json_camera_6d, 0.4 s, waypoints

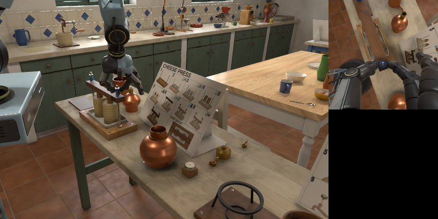R -192 -88 1065, -13 63 76, 96 -12 26, 13, tips 0 -20 175, 30 95 176, 0 16 178, -30 94 177. Camera 580, 0 -91 -42
{"arm": {"position": [-0.192, -0.088, 1.065], "rotation": [-0.254, -0.765, 0.592, 0.959, -0.119, 0.257], "gripper": 0.013, "thumb": [0.000, -0.020, 0.175], "index": [0.030, 0.095, 0.176], "middle": [0.000, 0.016, 0.178], "ring": [-0.030, 0.094, 0.177]}}

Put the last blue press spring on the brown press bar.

{"arm": {"position": [-0.192, -0.088, 1.065], "rotation": [-0.248, -0.765, 0.595, 0.959, -0.108, 0.261], "gripper": 0.016, "thumb": [0.000, -0.021, 0.175], "index": [0.030, 0.095, 0.176], "middle": [0.000, 0.018, 0.178], "ring": [-0.030, 0.094, 0.176]}}
